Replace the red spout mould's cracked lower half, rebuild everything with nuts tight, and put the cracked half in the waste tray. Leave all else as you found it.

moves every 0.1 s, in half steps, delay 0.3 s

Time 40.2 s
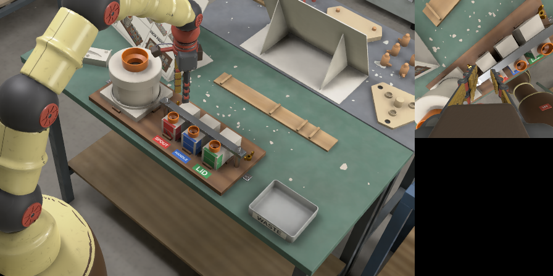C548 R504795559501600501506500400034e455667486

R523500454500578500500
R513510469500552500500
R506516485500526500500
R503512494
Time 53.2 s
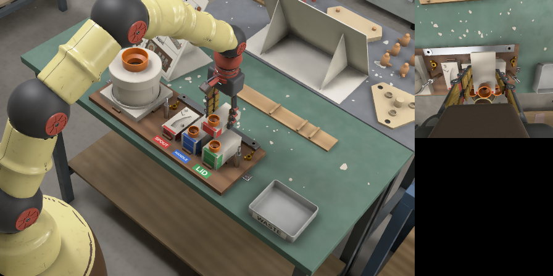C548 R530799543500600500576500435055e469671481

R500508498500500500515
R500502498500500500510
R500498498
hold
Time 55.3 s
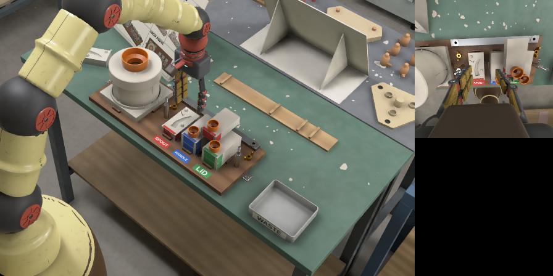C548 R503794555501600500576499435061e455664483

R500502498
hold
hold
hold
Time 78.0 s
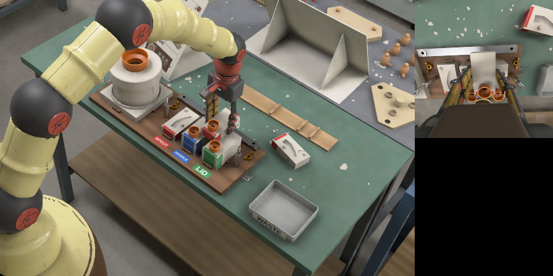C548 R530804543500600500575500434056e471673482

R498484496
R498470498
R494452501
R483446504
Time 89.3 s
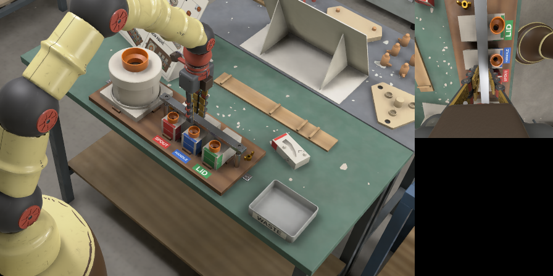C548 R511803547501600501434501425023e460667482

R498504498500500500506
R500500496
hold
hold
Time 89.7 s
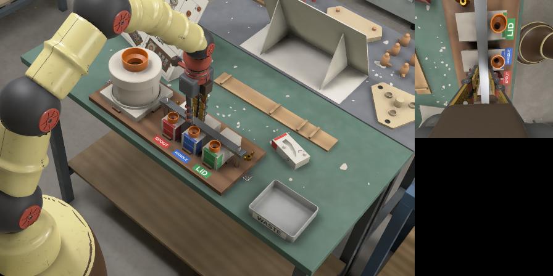C548 R511805547501600501434501425023e461668483

hold
hold
hold
R498480498
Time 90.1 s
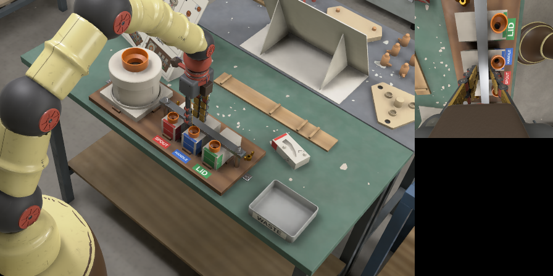C548 R511806547501600501434501425030e461669483

R498462498500498500500
R498444504500492500500
R493440511500478500500
R483456532500450500500
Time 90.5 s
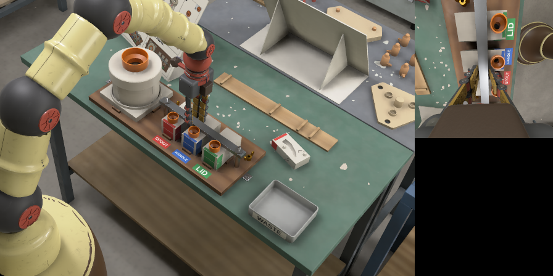C548 R511802547501600501435501424030e460667482

R470482551500422500500
R463500564498404500500
R461498568500396500500
R461496566500394500500
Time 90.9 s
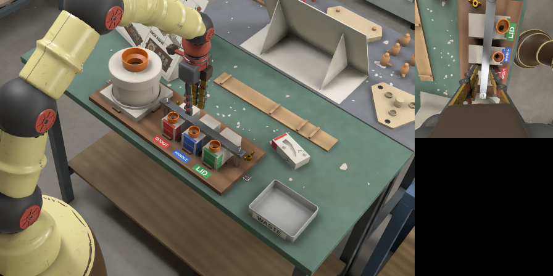C548 R507794554501600501464501407030e456665483

R461496562500396500500
R466510555502412500500
R476526542502432500500
R488552523502460500500
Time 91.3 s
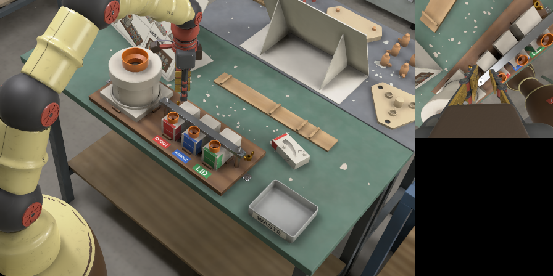C548 R500794567501600500531500405030e453669491

R495572506
R498566496
R498542496
R498518496
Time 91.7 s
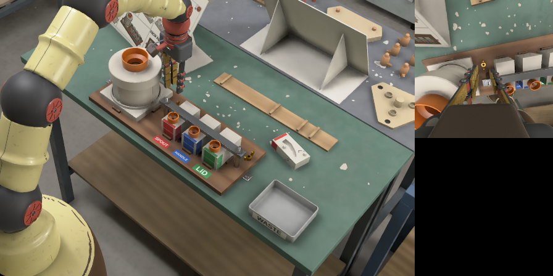C548 R496803575501600500567500426030e454676498

R498504496500500500500
hold
hold
R500506498
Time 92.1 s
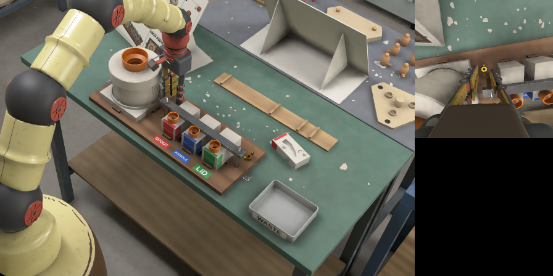C548 R496811575501600501567500426030e455679500

R502516496
R500522496
R500524496
R498522496
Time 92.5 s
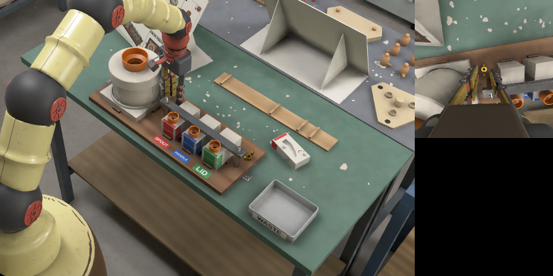C548 R496813575501600500567500426030e456680501

R500516496500500500478
R500508498
hold
hold
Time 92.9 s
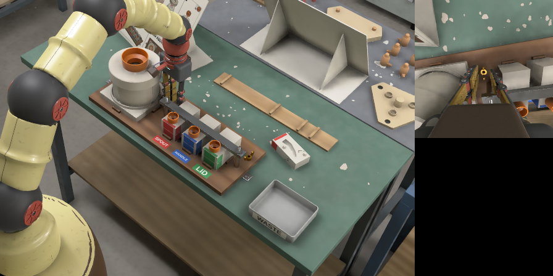C548 R496818575500600500567500426030e457683502

hold
hold
hold
hold
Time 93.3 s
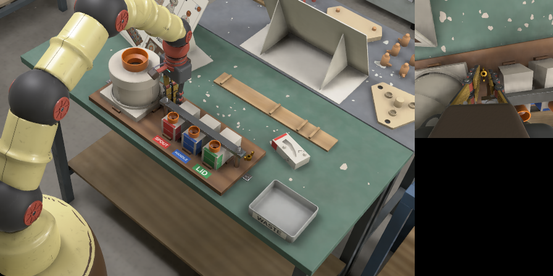C548 R496819575500600500567500426015e457684503

R500494498
R500482496
R498464496
R498440498
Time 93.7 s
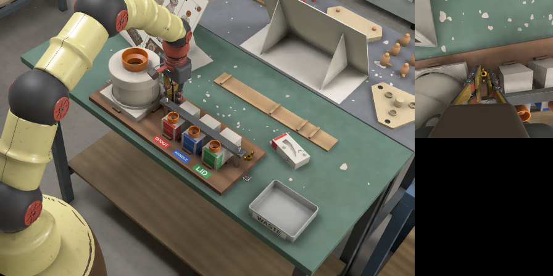C548 R496819575500600500567500426014e457684503

R500422498
R500414498
R500414498500498500500
R498428496500486500500
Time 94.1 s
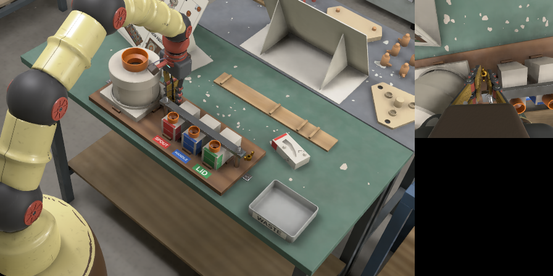C548 R496808575501600500567500426014e455678499

R497448492500468500500
R493474487500440502500
R492488483500416500500
R490498479500404500500
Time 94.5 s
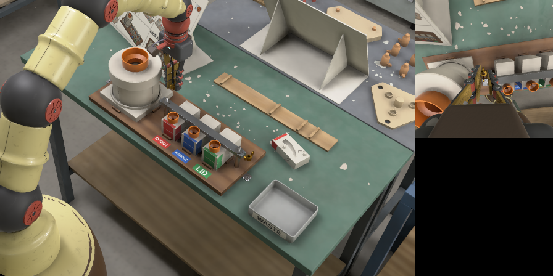C548 R496795575501600501572500431014e452671494

R490496479500402500500
R488496479498402500500
R488496479500400500500
R490496481500400500500
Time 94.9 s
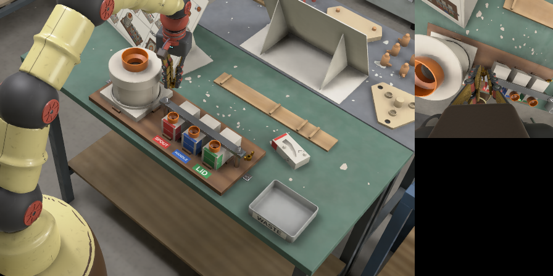C548 R494793572500600501599500486014e451668492

R490496481500402500500
R490496481500408500500
R492498483500418500500
R493508487500444500500
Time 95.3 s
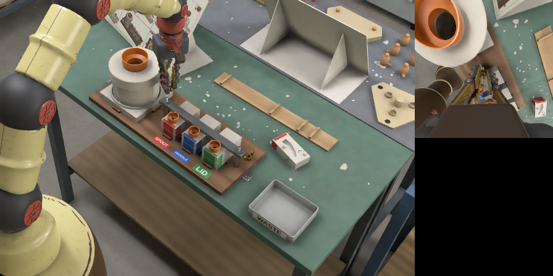C548 R492793567500600500578500563014e450666490

R497516492500472500500
R498510496
R500502498
hold
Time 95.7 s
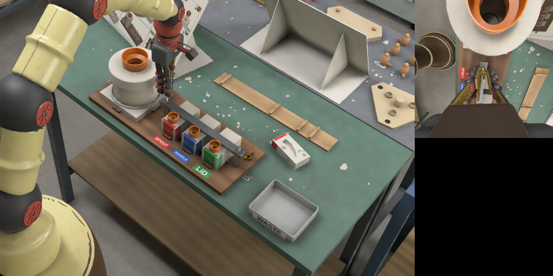C548 R490795565500600500545500589014e449666489

R500496496502498500500
hold
R500496496500500500500
hold
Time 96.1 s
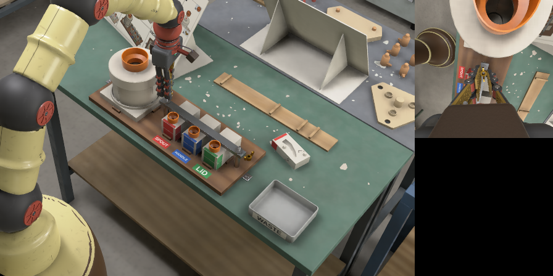C548 R490796565500600500544500590014e449666489

R498496498
hold
hold
R500498498500500498500
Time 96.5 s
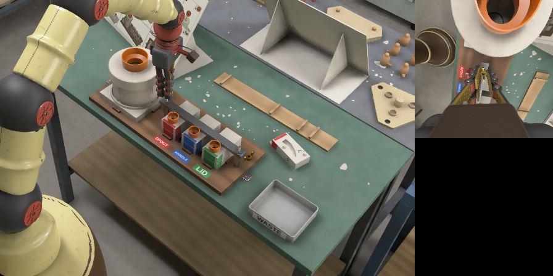C548 R490796565500600500544500590014e449666489

R500502500
R500504500
R500504498
R500502496
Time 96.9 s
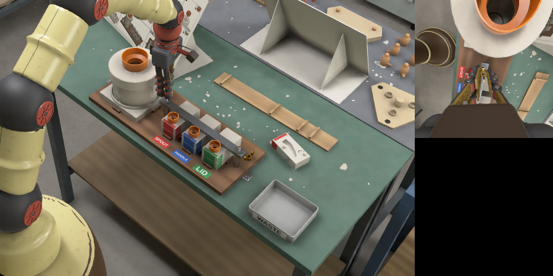C548 R490796565501600500544500590014e449667489

R498502496
R498504496
R500506498
R500506498
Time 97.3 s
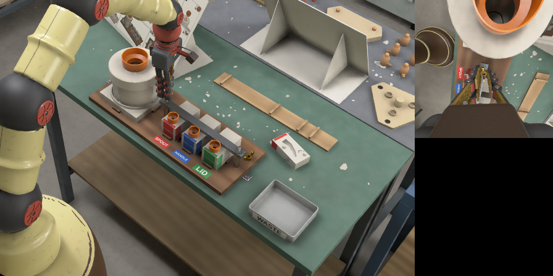C548 R490798566501600500544500590014e449667490

R500506498
R500504496
R500502498
R500502498
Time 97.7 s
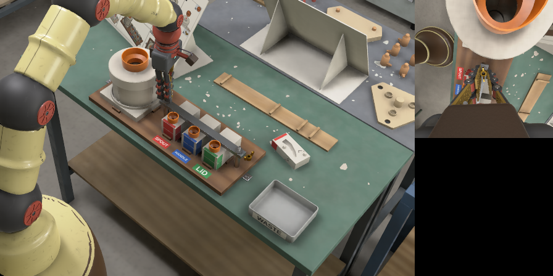C548 R490800566501600500544500590014e450668491

hold
hold
R500502498500540500500
R500500496502582500500
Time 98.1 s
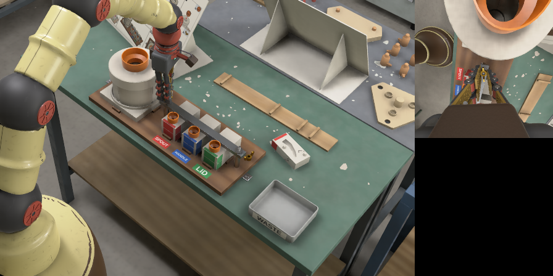C548 R490800566501600500544500590014e450669491

R500500496502600500500
R500500496502600500500
R498500496502600500500
R498500496502600500500
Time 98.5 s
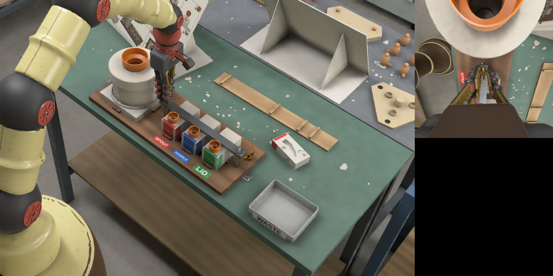C548 R490800565501600500580499561014e450669491

R498500498500600500500
R498500498500602500500
R498500498502602500500
R498500498502594500515
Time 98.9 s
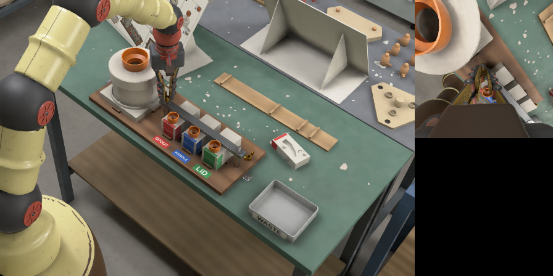C548 R490800565501600501600499501014e450669491

R498500498502560502511
hold
hold
R498496496
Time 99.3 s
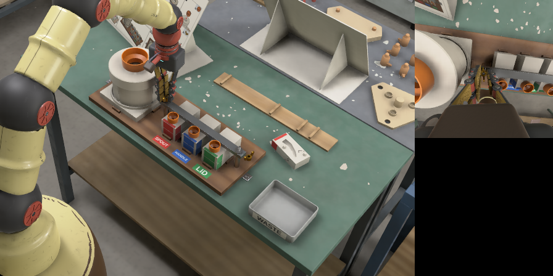C548 R490801565501600500578499438014e450669491

hold
hold
hold
hold
